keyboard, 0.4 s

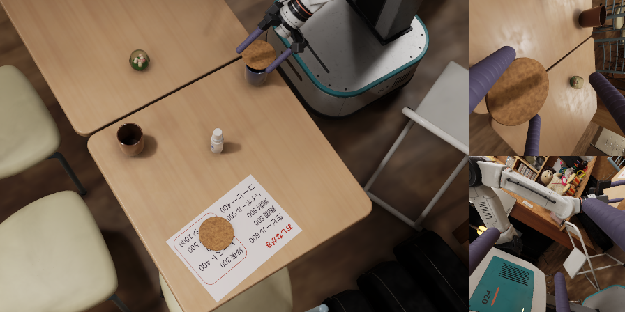R 98 1269 1296, 60 7 -80, -80 14 -59, 116. L 129 1548 950, -64 70 -33, -62 -72 -32, 104. Camera 2398, 5 92 39, 100 -5 0

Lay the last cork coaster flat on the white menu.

L> a1 r1 s1 x5
